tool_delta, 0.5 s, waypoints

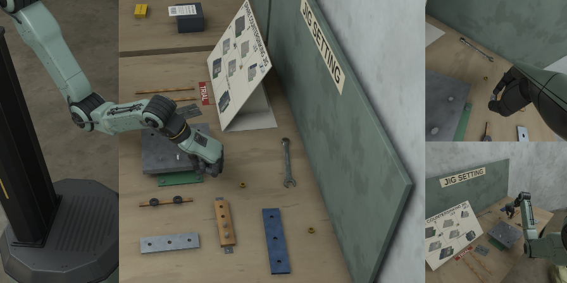R -19 1131 1037, -1 100 0, 99 1 -15, 9, tips 19 37 149, 21 76 150, 8 53 90, -13 49 80. Base. Camera 1223, 0 70 72, 100 0 0

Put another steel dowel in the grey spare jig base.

R366573525499499488499t500500500i500501500m500500500r500500499
